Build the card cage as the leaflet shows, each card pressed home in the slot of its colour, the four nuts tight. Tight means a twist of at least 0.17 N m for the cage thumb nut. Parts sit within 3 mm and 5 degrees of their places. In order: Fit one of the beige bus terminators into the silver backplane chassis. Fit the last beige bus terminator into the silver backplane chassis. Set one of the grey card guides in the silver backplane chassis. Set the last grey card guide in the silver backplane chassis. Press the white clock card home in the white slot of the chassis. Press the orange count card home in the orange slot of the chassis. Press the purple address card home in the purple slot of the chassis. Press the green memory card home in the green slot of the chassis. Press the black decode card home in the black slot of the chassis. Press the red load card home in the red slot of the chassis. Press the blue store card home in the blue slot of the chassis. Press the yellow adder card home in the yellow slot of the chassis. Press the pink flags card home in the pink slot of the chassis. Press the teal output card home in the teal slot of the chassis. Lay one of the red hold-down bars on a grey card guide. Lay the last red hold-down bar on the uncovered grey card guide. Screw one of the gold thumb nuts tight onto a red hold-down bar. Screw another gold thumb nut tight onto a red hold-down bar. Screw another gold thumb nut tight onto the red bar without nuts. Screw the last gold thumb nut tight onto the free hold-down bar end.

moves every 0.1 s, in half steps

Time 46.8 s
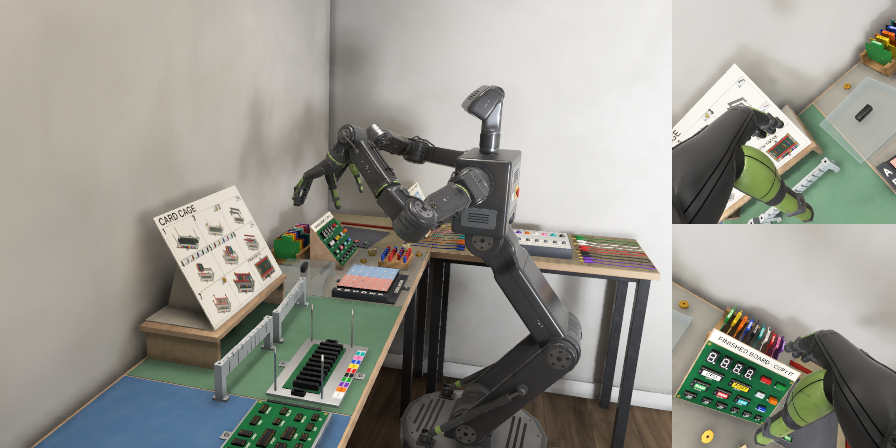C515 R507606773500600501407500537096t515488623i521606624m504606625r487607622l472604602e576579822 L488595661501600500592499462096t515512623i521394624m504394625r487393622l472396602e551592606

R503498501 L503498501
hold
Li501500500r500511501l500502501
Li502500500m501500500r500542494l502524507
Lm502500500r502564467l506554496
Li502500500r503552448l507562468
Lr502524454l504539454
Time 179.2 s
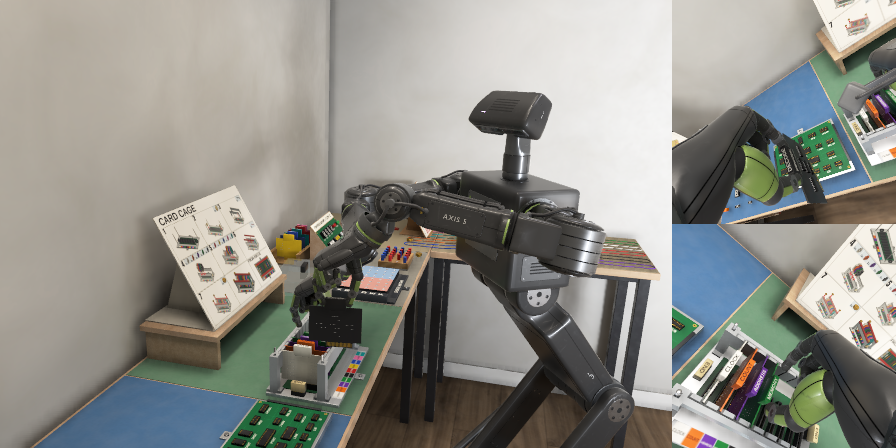C515 R488639558500600500403500523034t514512624i515580625m507544565r490542557l478541552e518588629 L502606508500600500599500487021t515479624i515431625m506455563r489458556l478458551e599568479

R478466583500482500500t500494500i500508500m499501507r500498507l501498506 L475528621498508501500e446490521
R471490605500478500500i500501500m499500506r500499504l500498504 L472532629498510501500e438490528
R470506612499476498500t500501500m500500505r500501504l500500503 L474530628500510500500e434490534
R472512611499474498500m500499504r500500502l500500502 L477532625502508499500e430496538
R474512610500474500500r500500502 L477530622501508502500e427494547
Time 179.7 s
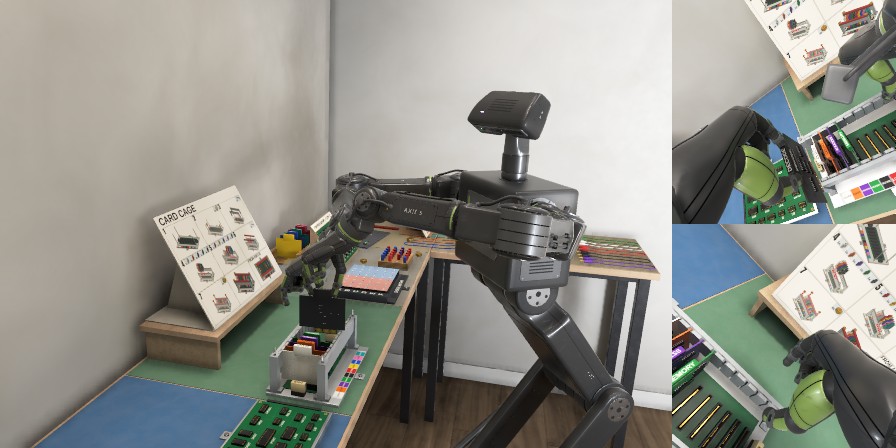C515 R480638584500600500400500504039t515509624i515584625m506544573r490542564l478540558e512585660 L496614538501600500598499480021t515479624i515431625m506455563r489458556l478458551e581565487

R473510609500474500500 L478534619501510502500
R474512606500476500500r500499501l500500501 L479540612500508500500
R477508586500480500500r500499501 L485548580500506500500
R485506562500486500500 L493554542
R493502531r500500501 L499536512t503463486r500499500
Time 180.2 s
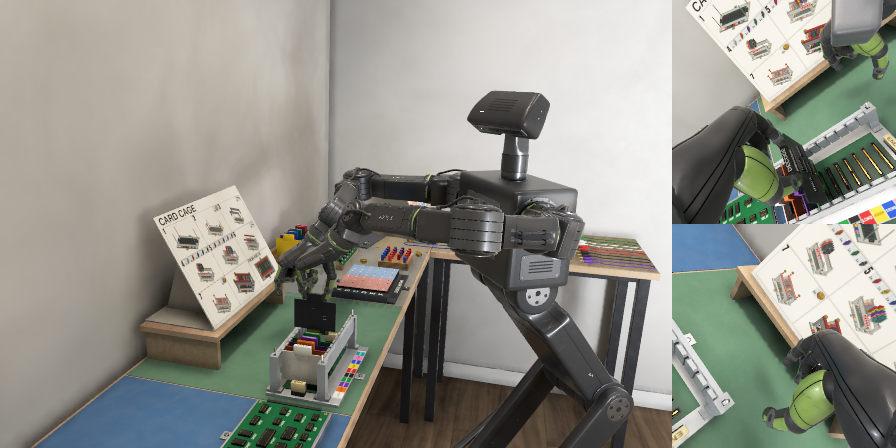C515 R473642610500600499401500483039t515510624i515584625m506544574r490540565l478539559e517586688 L491628564501600499596499474021t515479624i515431625m506455563r489458556l478458551e565568499

R501500506500498500500
hold
hold
L503498501
hold
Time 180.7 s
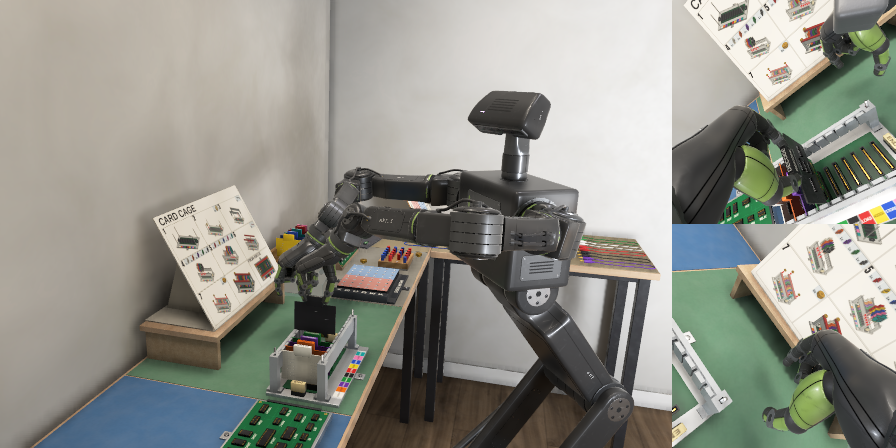C515 R473642610500600499402500483039t515510624i515584625m506544574r490540566l478539559e518586689 L491628563500600500597500474021t515479624i515430625m506455563r490457556l478458550e565569499

R500498500
hold
hold
hold
L504500500
L506502499
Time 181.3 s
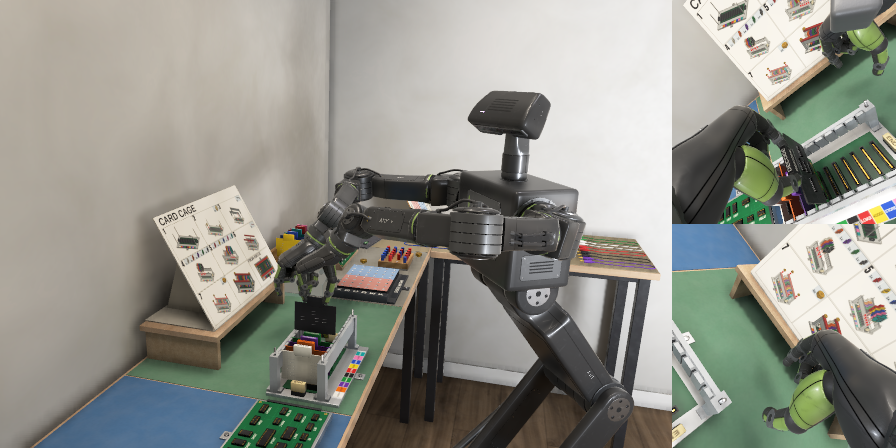C515 R473642610500600499401500483039t515510624i515584625m506544574r490540566l478539559e518586689 L491629563500600500597500474021t515479624i515430625m506455563r490457556l478458550e565569499

L506510499e500500500
L504516498
L502520499
L503522501
L503514501
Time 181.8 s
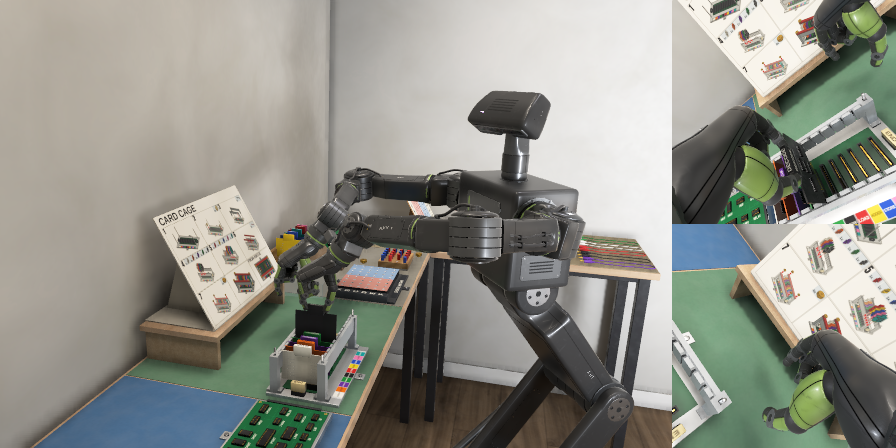C515 R473642610500600499401500483039t515510624i515584625m506544574r490540566l478539559e518586689 L491634563500600500597500474021t515479624i515430625m506455563r490457556l478458550e565571499

hold
hold
hold
L501520497
L499546494
L502558495
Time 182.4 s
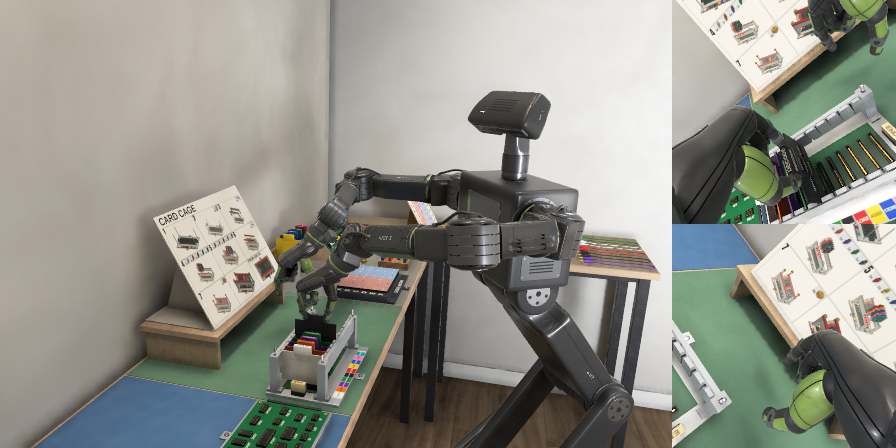C515 R473642610500600499401500483039t515510624i515584625m506544574r490540566l478539559e518586689 L491641562500600500597500474021t515479624i515430625m506455563r490457556l478458550e564574499

L501554497e493526504
L502544499
L503530501
L503522501
L504524498500500500500
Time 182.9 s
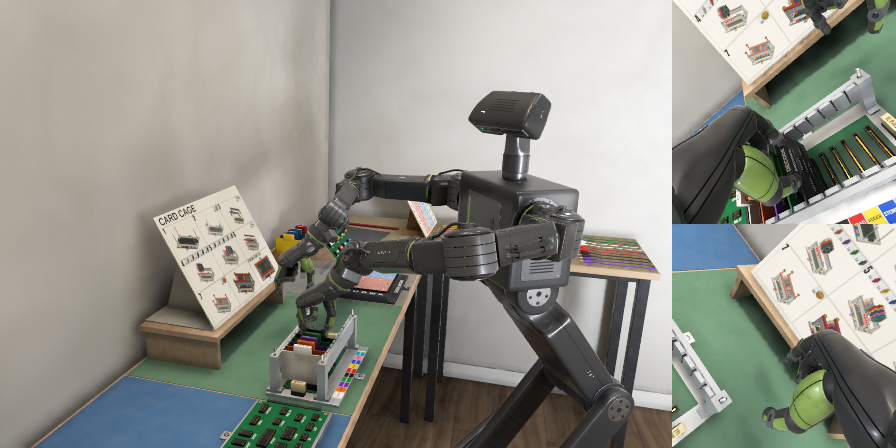C515 R473641610500600499401500483039t515510624i515584625m506544574r490540566l478539559e518586689 L491649562499600500597501474021t514479624i515431625m506455563r490457556l478458550e563579499

L504524498
hold
hold
R496492493 L503508496t502481496i503519495
R493482486502502499500 L504496498t500499500i500500501
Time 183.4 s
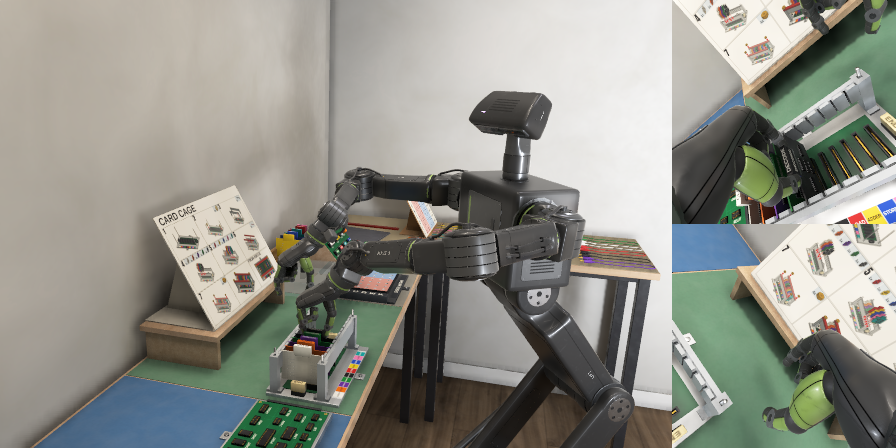C515 R472641609500600500401500483039t515510624i515584625m506544574r490540566l478539559e517586688 L491649562500600500597500474022t514479624i515431625m506455563r490457556l478458550e563580500

R489472483 L504492498t500502500i500498500
R490466480501504502500 L504488498t500503500i500496500
R491462478 L505464497t500509499i500490499m500501503r500501502l500501501
R490462476500504500500 L507438492t500512500i500486500m500501506r500500504l501502505e513464491
R489466479500504500500 L516440460t500508500i500491500r500501505l500501504e530466475
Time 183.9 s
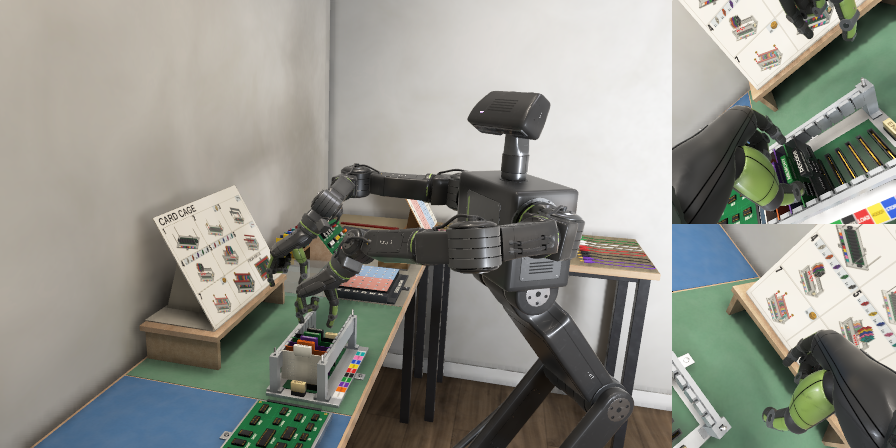C515 R469632603501600500401500486039t515510624i515584625m506544574r490540566l478539559e515582682 L491640560500600500596500474038t514490624i515418625m506457567r490457559l478460553e564575498

R491472482500504500500 L523456427t500502500m500500506r501503505l501502504e553480455
R494476485 L525476422t501499500m500500506r500503504l501501504e552492457
R495480487 L520490438r500502503l501501504
R497490495 L512498467r500500502l500499503
L504498491m500500501r500500502l500500502
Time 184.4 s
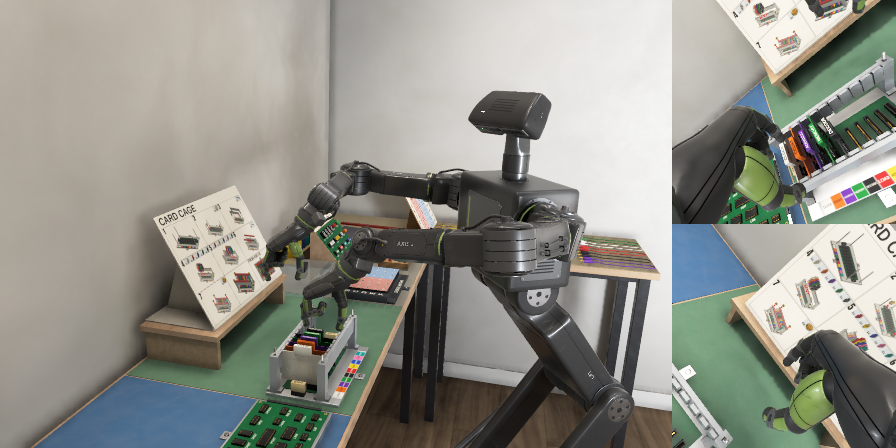C515 R467628600501600500401501488039t515510624i515584625m506544574r490540566l478539559e514580677 L496636545500600500597500474039t515491624i515417625m506457574r490460564l479461559e576573489

L501498502
hold
R503498501
hold
Lr500499501
hold
R503498501
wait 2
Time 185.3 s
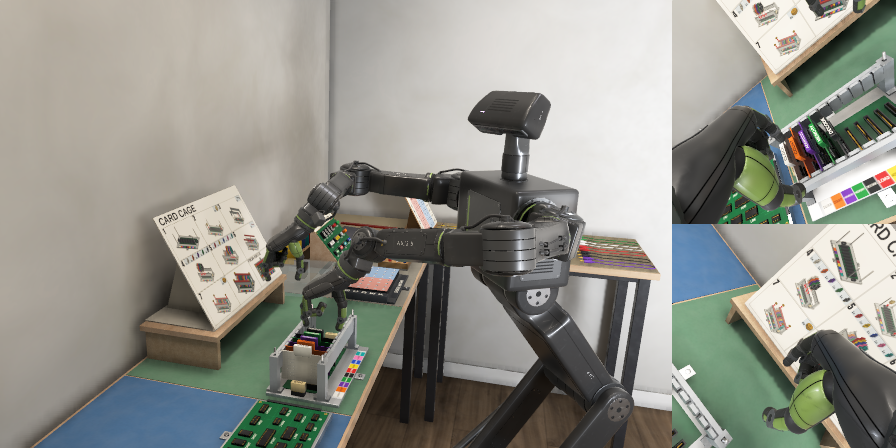C515 R467628600501600500401501488039t515510624i515584625m506544574r490540566l478539559e514580677 L496636545500600500597500474039t515491624i515417625m506457574r490460566l479461559e576573489

B500498497
B498490487
B496479473
R501498511498502501500 B493468459
B491459447
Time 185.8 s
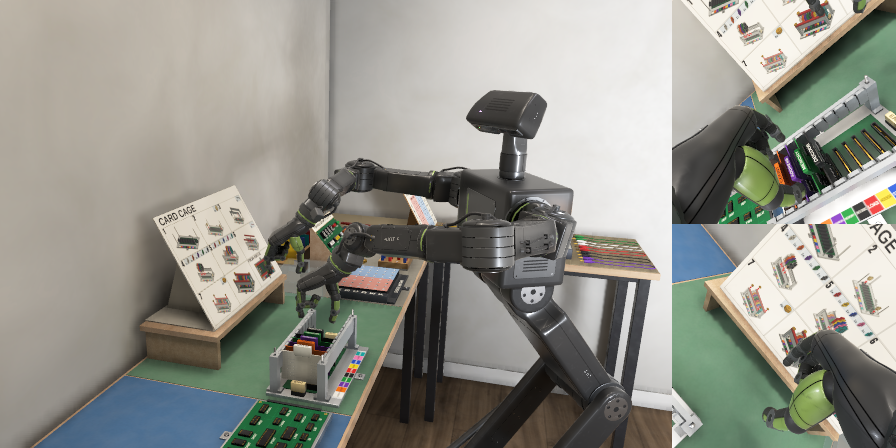C515 R466628618500600501400500495039t515510624i515584625m506544574r490540566l478539559e519580693 L491636561500600501594500467039t515491624i515417625m506457574r490460566l479461559e567573500

B489452437
B488447431
B487445428
B486445428
B487447430
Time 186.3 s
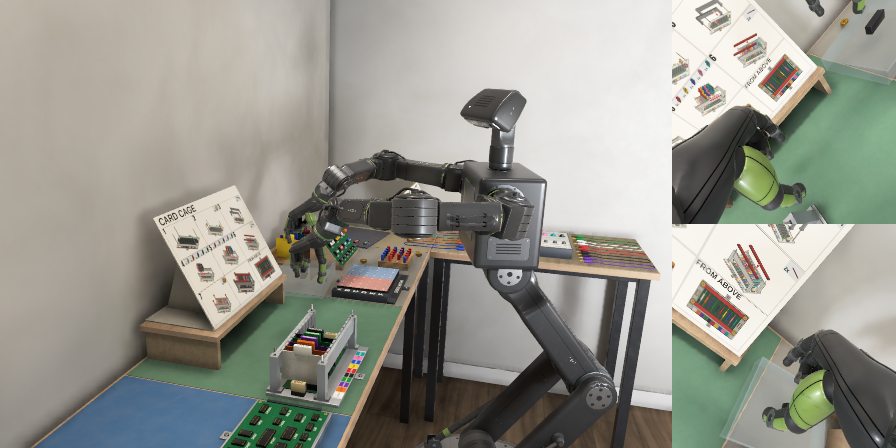C515 R474628687500600500402500522039t515510624i515584625m506544574r490540566l478539559e545580744 L484636626500600500583500444039t515491624i515417625m506457574r490460566l479461559e541573546

B488452437
B490458445
B492466455
B495476468
B498487482
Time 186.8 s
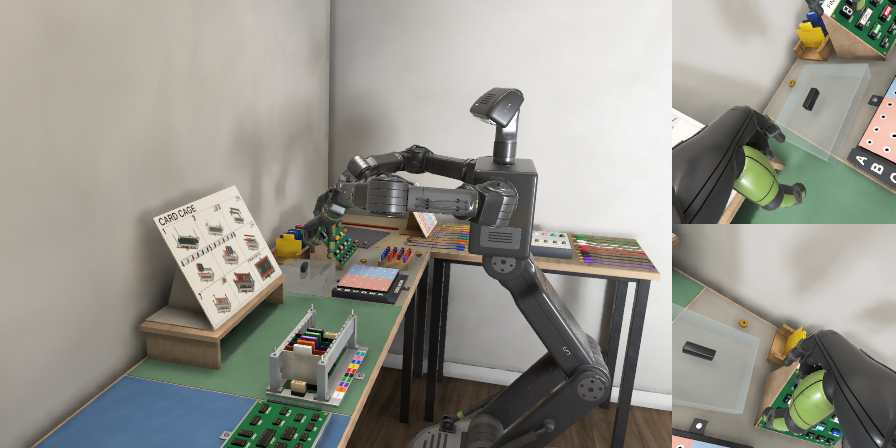C515 R493628735500600499408500540039t515510624i515584625m506544574r490540566l478539559e572580777 L490636673500600500570500429039t515491624i515417625m506457574r490460566l479461559e531573583

B500494492
B503492489
B507482475
B511470459
B513459447
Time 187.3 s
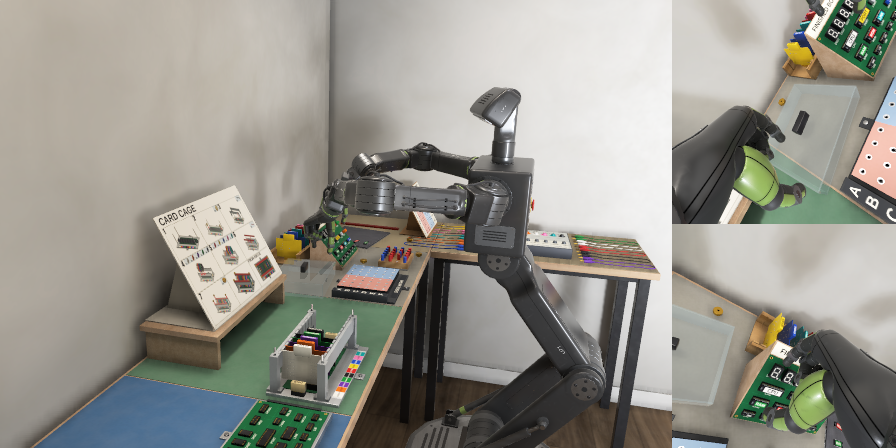C515 R498627751500600501412500547039t515510624i515584625m506544574r490540566l478539559e581580790 L490636690500600501564501423039t515491624i515417625m506457574r490460566l479461559e524573600

B515451438
B516447431
B516446428
B516446428
B516448431
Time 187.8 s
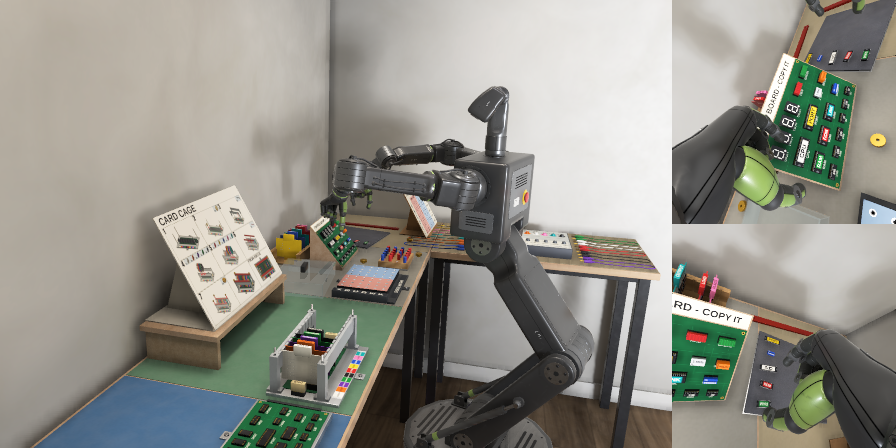C515 R525628813500600500427500568039t515510624i515584625m506544574r490540566l478539559e615580827 L502636756500600500542500409039t515491624i515417625m506457574r490460566l479461559e511573657

B515452436
B513458444
B510467455
B507477469
B504488484
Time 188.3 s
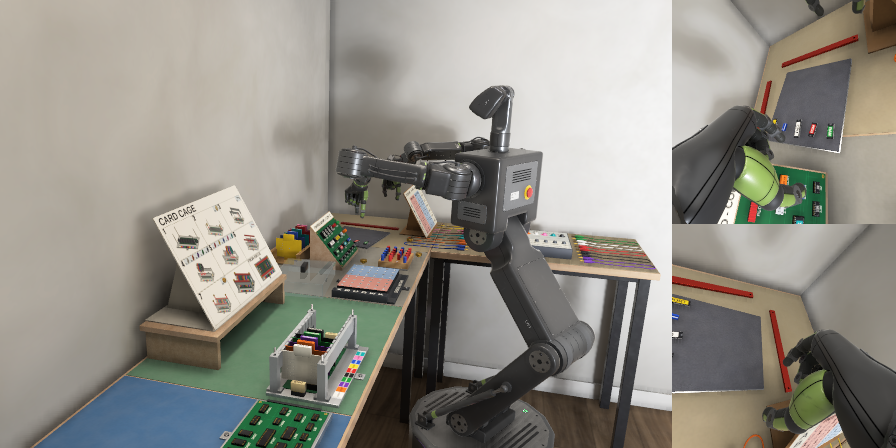C515 R556628852500600499442500581039t515510624i515584625m506544574r490540566l478539559e646580848 L522636800500600499524500403039t515491624i515417625m506457574r490460566l479461559e511573701

hold
hold
R499498498
hold
hold
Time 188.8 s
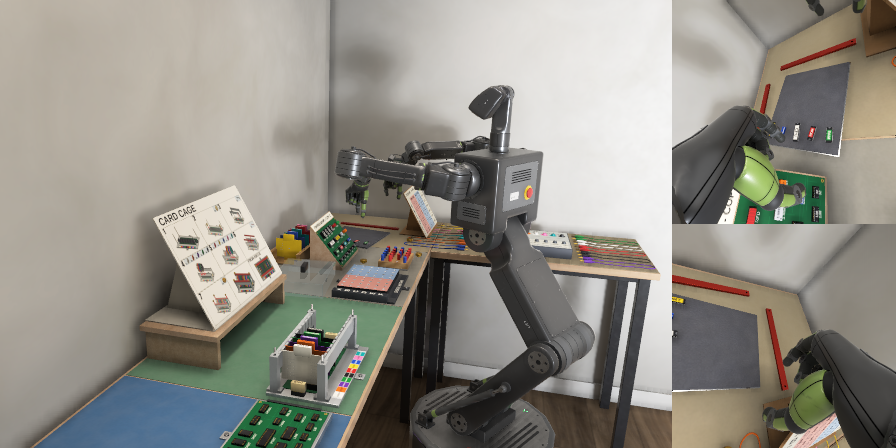C515 R556628852500600500442500582039t515510624i515584625m506544574r490540566l478539559e647580848 L522636800500600500523500403039t515491624i515417625m506457574r490460566l479461559e511573703

hold
hold
hold
hold
L469484493500484500500
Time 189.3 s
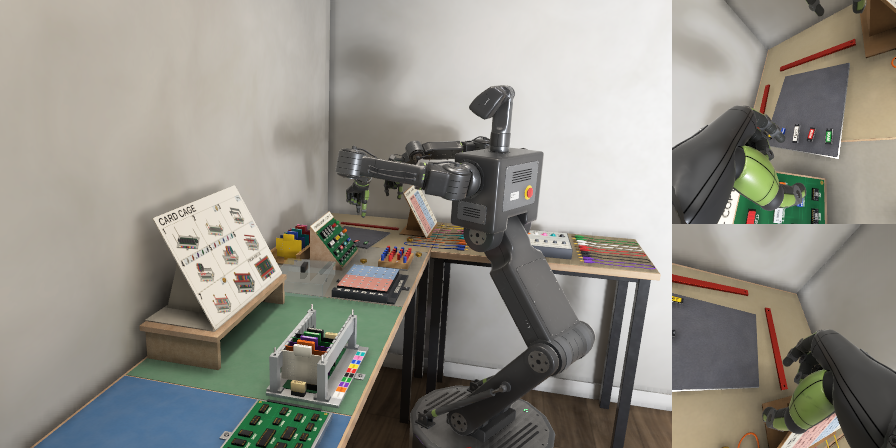C515 R557628852500600500442500582039t515510624i515584625m506544574r490540566l478539559e647580848 L522636801500600500523500403039t515491624i515417625m506457574r490460566l479461559e511573703

L435470488500466500500
L409460484500452500500
L393458481500442500500
L386468480500438500500e504482507
L382482480500438500500
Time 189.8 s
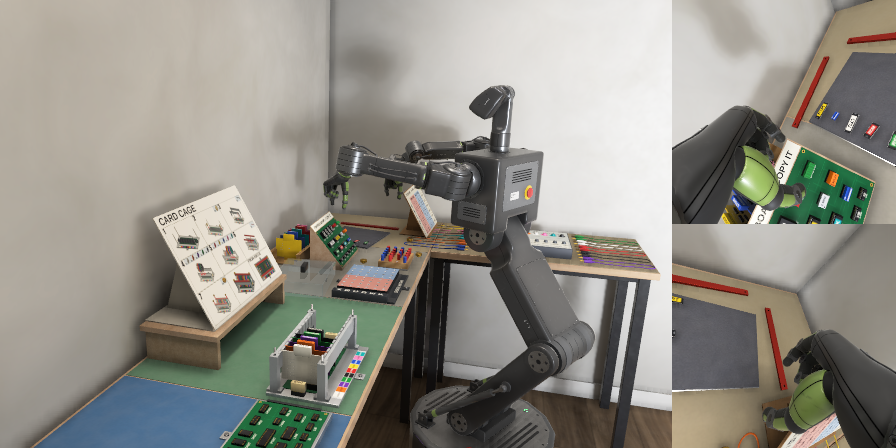C515 R557628852500600500442500582039t515510624i515584625m506544574r490540566l478539559e647580848 L497627797501600500564500423039t515491624i515417625m506457574r490460566l479461559e512569701

L380492481501436502500
L383504479501438502500
L400534482498446501500
L423564486498458501500e503530546
L451574492499474503500e502534539
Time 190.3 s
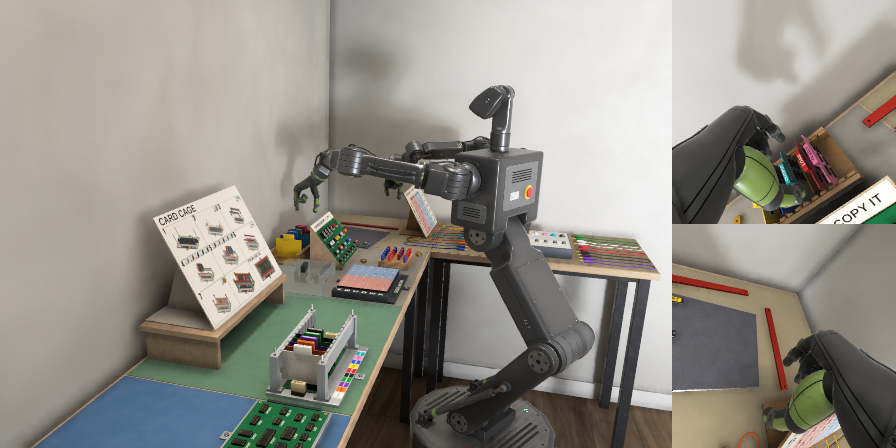C515 R556628852500600500442500582039t515510624i515584625m506544574r490540566l478539559e647580848 L470632793501600500593499463039t515491624i515417625m506457574r490460566l479461559e512573710

L476564497501486502500e501532529
L495538498501494502500
hold
L504498498
hold
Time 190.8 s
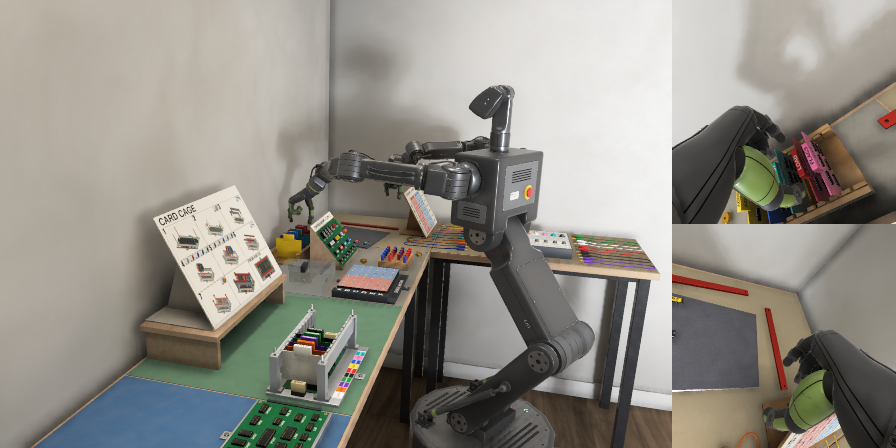C515 R557628852500600500442500582039t515510624i515584625m506544574r490540566l478539559e647580848 L464643792500600500596500472039t515491624i515417625m506457574r490460566l479461559e512577712

L502498499
hold
L503498501
L504498503
hold
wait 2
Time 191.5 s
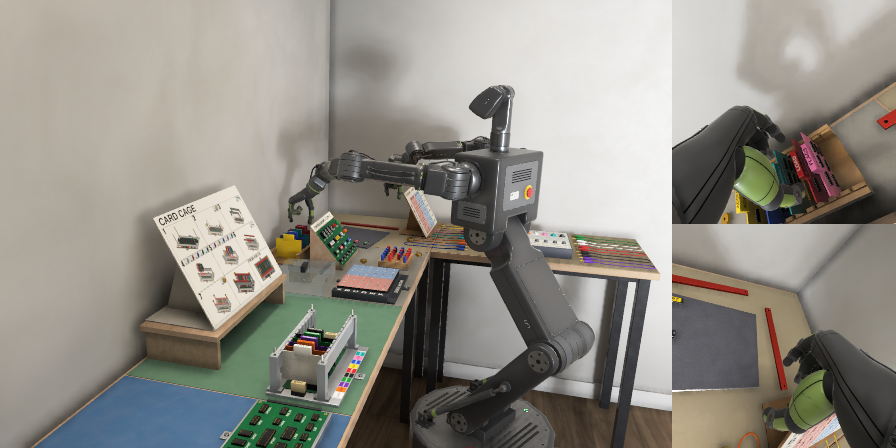C515 R557628852500600500442500582039t515510624i515584625m506544574r490540566l478539559e647580848 L464643792500600500596500472039t515491624i515417625m506457574r490460566l479461559e512577713

L502508499t500495500i500505500
L502522499
L504528498t500495500i500505500
L504528498t500496500i500505500
L502518499t500496500i500505500
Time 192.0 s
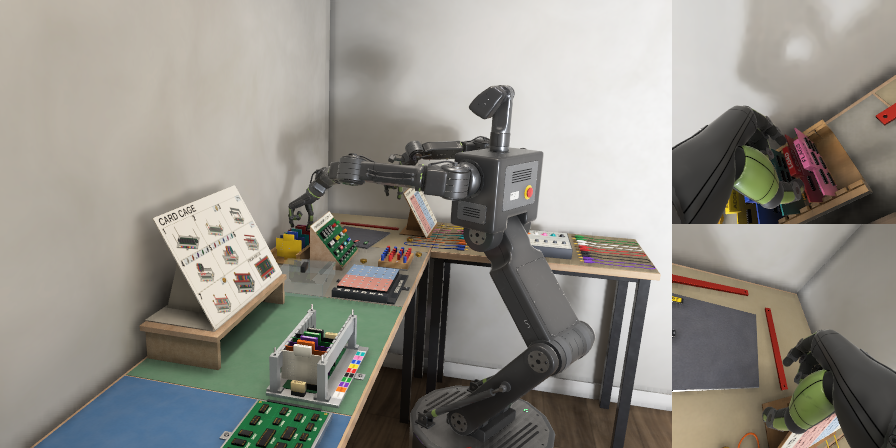C515 R556628852500600500442500582039t515510624i515584625m506544574r490540566l478539559e647580848 L465649792500600500596500472031t515485624i515422625m506457574r490460566l479461559e512580714

Li500505500
Lt500496500i500505500
Li500505500
Lt500496500i500505500
Lt500501500i500501500
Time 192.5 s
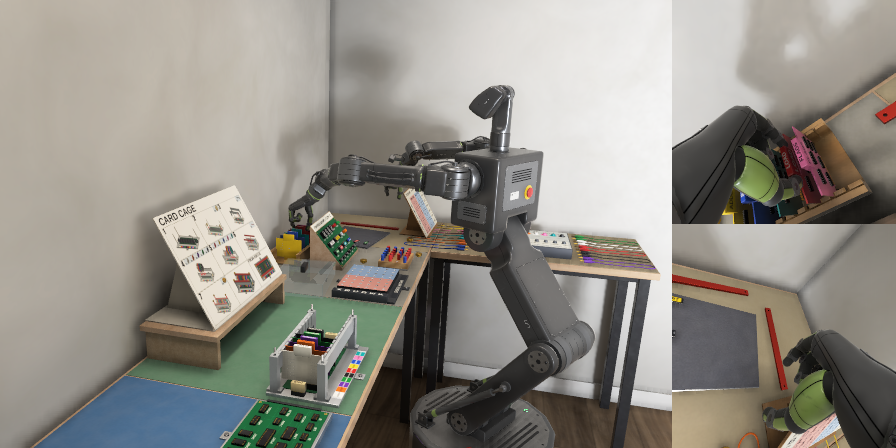C515 R557628852500600500442500582039t515510624i515584625m506544574r490540566l478539559e647580848 L464650792500600500596500472024t515481624i515429626m506457574r490460566l479461559e512581714

Lt501487498i502513497m500500499r500500498l500499499
Lt502473493i504527491m500500497r500500497l501500497
Lt503462487i505536485
Lm500500497r500500497l501499497
Lt503462487i505536485m500500497r500500497l501500497
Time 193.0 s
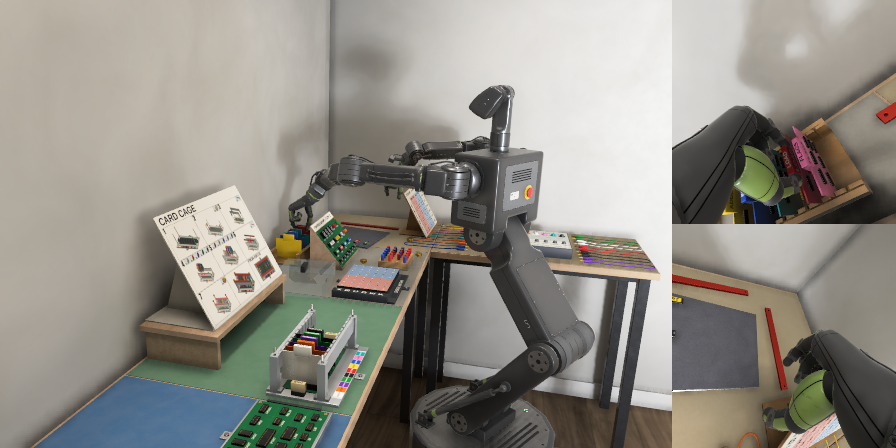C515 R557628852500600500442500582039t515510624i515584625m506544574r490540566l478539559e647580848 L464650792500600500596500472020t516479624i518431625m506457570r490460563l479460556e512581714

Lm500500497
Lm500500497r500500497l500500498
hold
R505492504 L504478498t504463486m500500497r500499497l500499498
R510480515 L503444496
